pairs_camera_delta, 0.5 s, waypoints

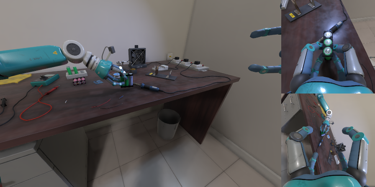R 246 -99 182, -91 -7 42, 36 -66 66, 96, tips 0 -56 123, 53 0 123, 0 53 123, -53 0 123. L -83 -69 467, 78 40 48, 59 -21 -78, 24, tips 0 18 122, 19 0 122, 0 -20 122, -19 0 122. Camera 990, 0 -87 -49

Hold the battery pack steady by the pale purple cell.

R: position x=-39 y=+53 z=+105 rotation rx=+13.7 ry=+2.2 rz=-12.8 grip=-30 thumb thumb_x=+0 thumb_y=+15 thumb_z=+0 index index_x=-15 index_y=+0 index_z=+0 middle middle_x=+0 middle_y=-15 middle_z=+0 ring ring_x=+15 ring_y=+0 ring_z=+0 | L: position x=+84 y=+25 z=-39 rotation rx=-0.1 ry=+18.6 rz=+10.3 grip=-15 thumb thumb_x=+0 thumb_y=-8 thumb_z=-3 index index_x=-11 index_y=+0 index_z=-5 middle middle_x=+0 middle_y=+12 middle_z=-5 ring ring_x=+11 ring_y=+0 ring_z=-5
